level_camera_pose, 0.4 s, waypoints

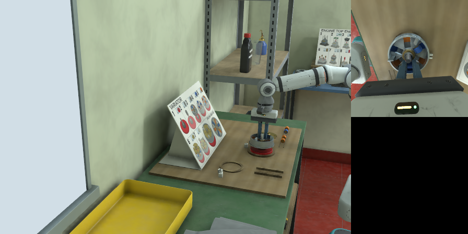R 393 714 1735, 0 100 0, -94 0 35, 14. Base. Camera 799, 0 34 94, 100 0 0
R598679684500600500406500535014 B500500500

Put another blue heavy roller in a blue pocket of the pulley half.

R598679684499600500406499535029
